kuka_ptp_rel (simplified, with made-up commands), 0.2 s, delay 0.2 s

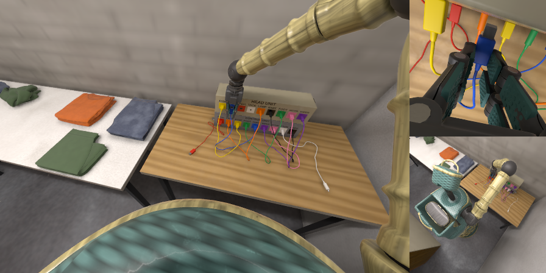R joints 128 1 35 92 -38 -48 46, 764 70 180, 2 0 -100, 7 -100 0, 17. Torso joints 677. Base. Camera 125 22 702, 62 19 -76, 30 -96 0

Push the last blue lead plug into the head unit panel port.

PTP_REL {A1 -0.22, A2 -0.09, A3 0.05, A4 -0.54, A5 0.10, A6 -0.27, A7 -0.21}
GRIP(0.4)
